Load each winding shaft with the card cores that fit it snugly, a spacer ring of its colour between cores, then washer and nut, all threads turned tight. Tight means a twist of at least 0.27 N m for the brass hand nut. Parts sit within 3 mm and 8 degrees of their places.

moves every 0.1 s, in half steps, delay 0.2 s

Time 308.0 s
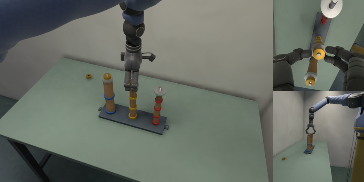C545 R502655416500600499497499400035t500470659i515528660m485528660e541501339

R496496498502396500500e489484517
R498496498500398500500
R498498500500398500500e489486521
R500498500500396500500
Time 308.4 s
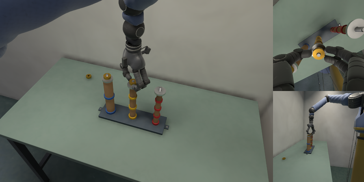C545 R501655416500600500566500425035t500470659i515528660m485528660e539496342

R498498498500402500500e489486519
R498496498500438500500
hold
hold
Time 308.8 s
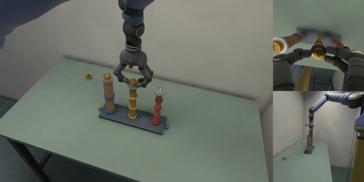C545 R502656416500600499599500488035t500470659i515528660m485528660e536492345

hold
R500498496t500505500i500495500m500495500
R500500494500504500500
R498498496500508500500i500495500
